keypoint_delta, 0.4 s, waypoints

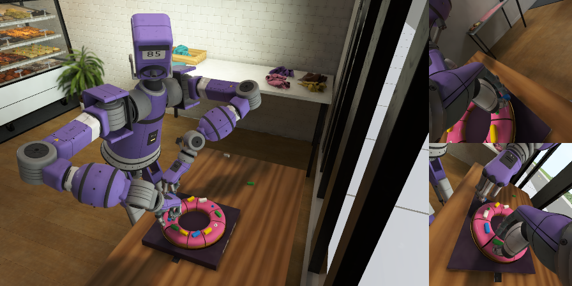R -134 743 729, 0 100 3, 63 -2 78, 23, tips 15 28 125, 24 66 125, 6 66 126, -10 40 66. L -139 753 881, -1 100 -1, 66 1 75, 7, tips 16 -35 124, 25 -56 125, 7 -56 125, -11 -43 56. Base. Camera 855, 2 51 86, 100 -3 0

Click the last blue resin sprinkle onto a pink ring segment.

R454483488491500500508501496t500499499i500500500m500500500r500500500 L619494478490501495502500502t502472488i495517492m499513494r500500500 B499500500
